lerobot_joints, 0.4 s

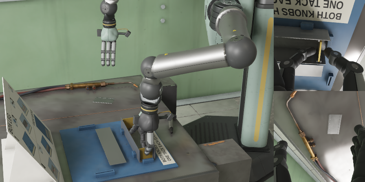R joints 110 6 -112 82 -73 23 76, 559 -3 654, 0 0 -100, 0 100 0, 126, tips 0 -75 145, 23 74 147, 0 74 147, -23 74 147. L joints 97 97 -114 113 -71 -11 37, 350 536 514, 8 4 -100, -39 92 1, 15, tips 0 18 145, 23 -98 133, 0 -14 146, -23 -103 129. Torso joints 401. Base. Camera 237 1800 1330, 10 -90 -42, -99 -11 -1
{"right_j1.pos": 110.2, "right_j2.pos": 5.6, "right_j3.pos": -112.5, "right_j4.pos": 81.7, "right_j5.pos": -72.7, "right_j6.pos": 22.8, "right_j7.pos": 75.7, "right_grip.pos": 100, "right_thumb_x.pos": 0.0, "right_thumb_y.pos": -75.3, "right_thumb_z.pos": 145.1, "right_index_x.pos": 23.0, "right_index_y.pos": 73.6, "right_index_z.pos": 146.7, "right_middle_x.pos": 0.0, "right_middle_y.pos": 73.6, "right_middle_z.pos": 146.7, "right_ring_x.pos": -23.0, "right_ring_y.pos": 73.6, "right_ring_z.pos": 146.7, "left_j1.pos": 97.4, "left_j2.pos": 96.9, "left_j3.pos": -114.0, "left_j4.pos": 112.5, "left_j5.pos": -70.7, "left_j6.pos": -10.8, "left_j7.pos": 37.2, "left_grip.pos": 12, "left_thumb_x.pos": 0.0, "left_thumb_y.pos": 18.3, "left_thumb_z.pos": 145.3, "left_index_x.pos": 23.0, "left_index_y.pos": -98.4, "left_index_z.pos": 132.8, "left_middle_x.pos": 0.0, "left_middle_y.pos": -14.3, "left_middle_z.pos": 146.2, "left_ring_x.pos": -23.0, "left_ring_y.pos": -102.9, "left_ring_z.pos": 128.9, "t1.pos": 400.9, "forward.pos": 0.0, "left.pos": 0.0, "turn_left.pos": 0.0}

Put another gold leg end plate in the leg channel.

{"right_j1.pos": 110.2, "right_j2.pos": 5.6, "right_j3.pos": -112.5, "right_j4.pos": 81.7, "right_j5.pos": -72.7, "right_j6.pos": 22.8, "right_j7.pos": 75.7, "right_grip.pos": 100, "right_thumb_x.pos": 0.0, "right_thumb_y.pos": -75.3, "right_thumb_z.pos": 145.1, "right_index_x.pos": 23.0, "right_index_y.pos": 73.6, "right_index_z.pos": 146.8, "right_middle_x.pos": 0.0, "right_middle_y.pos": 73.6, "right_middle_z.pos": 146.8, "right_ring_x.pos": -23.0, "right_ring_y.pos": 73.6, "right_ring_z.pos": 146.8, "left_j1.pos": 98.5, "left_j2.pos": 97.7, "left_j3.pos": -110.9, "left_j4.pos": 113.7, "left_j5.pos": -74.9, "left_j6.pos": -9.8, "left_j7.pos": 37.6, "left_grip.pos": 12, "left_thumb_x.pos": 0.0, "left_thumb_y.pos": 19.0, "left_thumb_z.pos": 145.0, "left_index_x.pos": 23.0, "left_index_y.pos": -105.0, "left_index_z.pos": 126.4, "left_middle_x.pos": 0.0, "left_middle_y.pos": -14.2, "left_middle_z.pos": 146.2, "left_ring_x.pos": -23.0, "left_ring_y.pos": -104.7, "left_ring_z.pos": 127.1, "t1.pos": 401.0, "forward.pos": 0.0, "left.pos": 0.0, "turn_left.pos": 0.0}
